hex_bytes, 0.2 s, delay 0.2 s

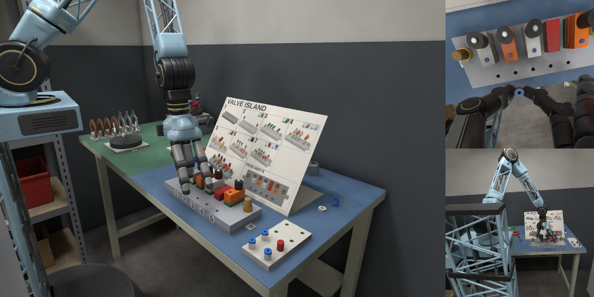R -113 341 719, 3 100 -5, 46 -6 -89, 10, tips 0 -19 176, 30 108 171, 0 14 178, -30 96 176. Base. Camera 443, 0 35 94, 100 0 0

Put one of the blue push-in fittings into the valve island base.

82579889D800800800FFF800800800800800800800800800800800800800800800
